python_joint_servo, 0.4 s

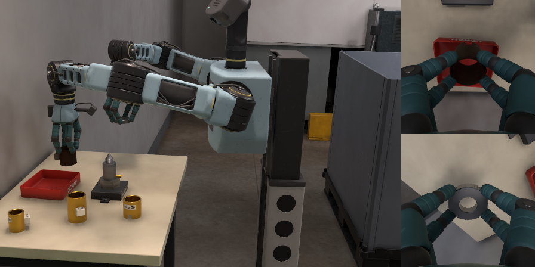R joints 102 40 -85 112 -77 98 -154, 408 -112 1033, 0 0 -100, 68 73 0, 29, tips 19 -23 130, 19 23 131, -19 25 131, -19 -25 130. L joints 107 19 -106 73 109 -86 -43, 542 82 992, -2 0 -100, 7 100 0, 22, tips 20 18 129, 19 -20 130, -19 -24 131, -19 23 131. Torso joints 666. Base. Camera 178 1471 1450, -2 -96 -28, -100 1 3
right.servo_j([1.782, 0.702, -1.482, 1.962, -1.341, 1.714, -2.684])
right.gripper.move(0.029)
right.move_thumb(0.019, -0.023, 0.130)
right.move_index(0.019, 0.023, 0.131)
right.move_middle(-0.019, 0.025, 0.131)
right.move_ring(-0.019, -0.025, 0.130)
left.servo_j([1.876, 0.333, -1.846, 1.269, 1.908, -1.505, -0.759])
left.gripper.move(0.022)
left.move_thumb(0.020, 0.018, 0.129)
left.move_index(0.019, -0.020, 0.130)
left.move_middle(-0.019, -0.024, 0.131)
left.move_ring(-0.019, 0.023, 0.131)
torso.move(0.666)
base.move(0.000, 0.000, 0.000)

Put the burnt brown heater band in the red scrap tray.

right.servo_j([1.783, 0.703, -1.481, 1.964, -1.340, 1.714, -2.682])
right.gripper.move(0.014)
right.move_thumb(0.017, 0.005, 0.119)
right.move_index(0.021, -0.020, 0.104)
right.move_middle(-0.017, -0.019, 0.105)
right.move_ring(-0.017, 0.018, 0.105)
left.servo_j([1.762, 0.241, -1.863, 1.067, 1.852, -1.448, -0.860])
left.gripper.move(0.007)
left.move_thumb(0.019, -0.008, 0.116)
left.move_index(0.019, 0.021, 0.103)
left.move_middle(-0.019, 0.021, 0.103)
left.move_ring(-0.019, -0.022, 0.103)
